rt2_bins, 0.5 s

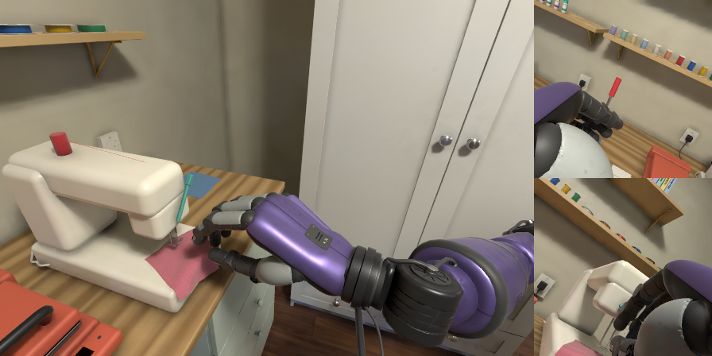R 954 -231 113, 81 -9 -58, 57 -15 81, 3, tips 30 86 212, 37 126 219, 7 104 220, -22 105 213, -48 108 191. L 844 232 378, 51 -67 -54, -80 -60 -3, 168, tips 26 19 216, 37 -182 218, 7 -183 219, -22 -184 213, -49 -181 180. Camera 746 96 494, 28 -82 -49, -94 -33 1

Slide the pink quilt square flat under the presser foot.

0 125 76 140 153 137 155 251 128 128 128 128 128 128 128 128 128 128 128 128 128 128 128 128 128 128 128 128 128 0 128 128 128 128 128 128 128 128 128 128 128 128 128 128 128
